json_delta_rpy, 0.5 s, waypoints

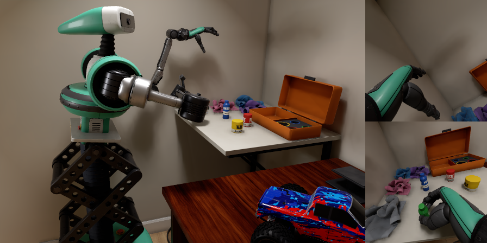R 525 130 68, 28 68 -68, 93 -38 1, 21, tips 15 26 124, 24 63 126, 6 63 125, -10 40 61, -21 40 56. L 647 277 398, 76 -1 -64, -64 0 -77, 96, tips 15 12 123, 21 -106 124, 4 -106 125, -13 -107 122, -28 -104 102. Base. Camera -102 -1298 498, 33 89 -31, 94 -35 1

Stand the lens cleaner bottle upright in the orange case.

{"right": {"position": {"x": 1.8, "y": -1.3, "z": 27.6}, "rotation": {"roll": 0.4, "pitch": 0.3, "yaw": -0.5}, "grip": 0.07, "thumb": {"thumb_x": 1.9, "thumb_y": 18.8, "thumb_z": -5.1}, "index": {"index_x": -1.4, "index_y": -9.5, "index_z": -2.8}, "middle": {"middle_x": -0.4, "middle_y": -8.5, "middle_z": -3.1}, "ring": {"ring_x": 0.0, "ring_y": 0.9, "ring_z": -3.8}, "little": {"little_x": -0.1, "little_y": 1.0, "little_z": -2.7}}}
